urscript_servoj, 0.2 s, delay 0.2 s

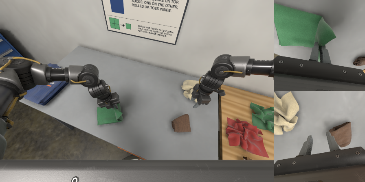R joints 89 46 -117 104 -63 -7 56, 473 -350 947, -1 0 -100, -100 0 1, 41. L joints 76 29 -104 107 -60 -16 -8, 455 134 921, 4 -22 -97, 17 -96 23, 7. Torso joints 874. Base. Head 0 54. Camera 123 0 1560, 58 0 -81, 0 -100 0
servoj([1.5512, 0.8103, -2.0380, 1.8079, -1.1078, -0.1180, 0.9770]) # right
rq_move(161) # right
servoj([1.3277, 0.5077, -1.8153, 1.8604, -1.0415, -0.2817, -0.1348]) # left
rq_move(239) # left
set_torso([0.874])
set_base([0.000, 0.000, 0.0000])
set_head([0.0011, 0.9497])

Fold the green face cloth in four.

servoj([1.5490, 0.8120, -2.0389, 1.8015, -1.1043, -0.1160, 0.9693]) # right
servoj([1.2661, 0.7050, -1.8094, 1.9106, -0.8481, -0.2559, -0.3454]) # left
rq_move(244) # left
set_base([0.000, 0.000, 0.0002])
set_head([0.0021, 0.9490])
